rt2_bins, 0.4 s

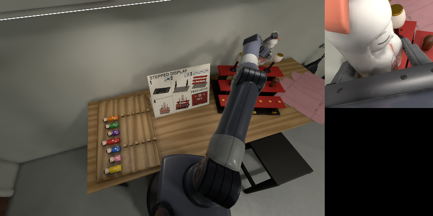R 813 -393 317, 46 -71 -53, -83 -55 1, 83. Base. Head 6 57. Camera 13 160 825, 54 6 -84, 10 -99 0

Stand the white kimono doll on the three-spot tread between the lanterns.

0 129 128 120 125 128 128 83 128 128 128 128 128
